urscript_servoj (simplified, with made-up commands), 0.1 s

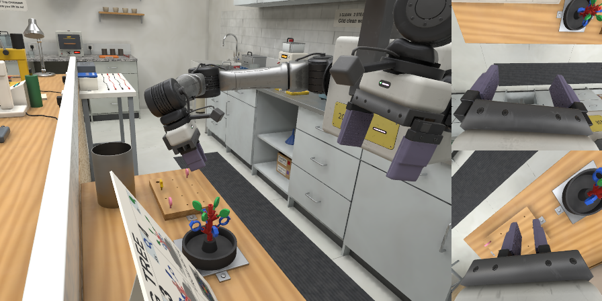R joints 82 33 -83 92 -71 94 -92, 495 -111 990, -39 20 -90, 45 89 1, 24. L joints 102 68 -74 129 -75 101 54, 388 296 1159, 16 -7 -99, -16 -99 4, 94. Torso joints 318. Camera 728 566 1306, -39 -85 -37, -92 40 4
right: servoj([1.4287, 0.5677, -1.4471, 1.6143, -1.2357, 1.6400, -1.6132])
right: rq_move(190)
left: servoj([1.7745, 1.1897, -1.2855, 2.2432, -1.3173, 1.7550, 0.9343])
left: rq_move(0)
set_torso([0.318])

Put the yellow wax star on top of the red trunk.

right: servoj([1.3550, 0.6955, -1.4017, 1.5573, -1.1523, 1.5059, -1.4390])
left: servoj([1.7734, 1.1897, -1.2864, 2.2443, -1.3183, 1.7543, 0.9350])
